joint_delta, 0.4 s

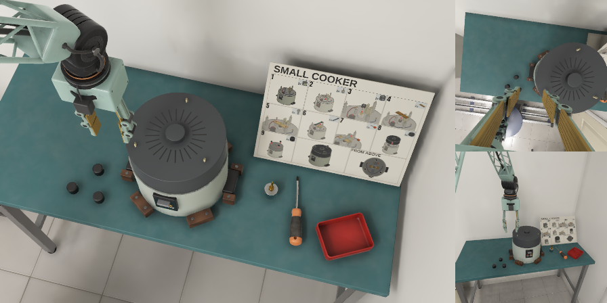R joints 24 29 109 1 42 -24, 672 -280 1056, 0 1 -100, 0 -100 -1, 66. Torso joints 146. Base. Camera 168 -679 2141, 43 10 -90, 24 -97 0

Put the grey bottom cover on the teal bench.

R549546394491556458500
